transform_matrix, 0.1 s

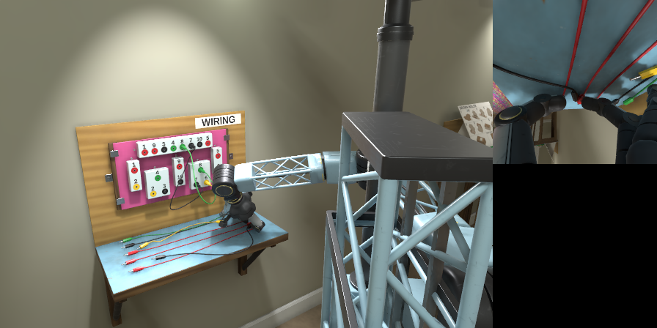R -401 677 756, 22 53 -82, -80 57 16, 24, tips 0 -26 158, 30 124 157, 0 21 161, -30 125 157. Base. Camera -245 -458 1342, -14 95 -29, 99 14 -1
matrix: -0.553 -0.805 0.217 -0.401 -0.624 0.572 0.533 0.677 -0.553 0.160 -0.818 0.756; gripper: 0.024; thumb: 0.000 -0.026 0.158; index: 0.030 0.124 0.157; middle: 0.000 0.021 0.161; ring: -0.030 0.125 0.157
base: 0.000 0.000 0.000

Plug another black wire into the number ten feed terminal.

matrix: -0.553 -0.805 0.216 -0.401 -0.624 0.572 0.533 0.678 -0.553 0.160 -0.818 0.761; gripper: 0.021; thumb: 0.000 -0.023 0.158
